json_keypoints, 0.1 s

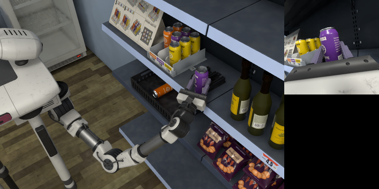R 744 -411 441, 85 40 34, 43 -90 0, 52. Base. Camera 90 -1113 1259, 35 65 -68, 83 -55 -11
{"arm": {"points": [641.9, -458.9, 399.7, 728.4, -378.0, 440.7, 759.2, -443.3, 440.9]}, "base": [0.0, 0.0, 0.000]}

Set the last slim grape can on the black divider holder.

{"arm": {"points": [641.7, -458.8, 399.5, 721.9, -364.6, 440.9, 765.4, -456.9, 440.9]}}
